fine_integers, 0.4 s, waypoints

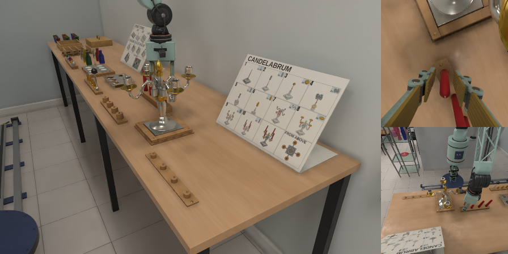R 892 -116 74, -1 0 -100, -87 50 1, 44. Base. Camera 420 -1202 507, 43 78 -45, 87 -49 -2
89171,-11612,7383,15700,-27136,-90,4382,0,0,0

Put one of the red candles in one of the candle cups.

89186,-11554,7325,15846,-27117,12,384,3,3,0
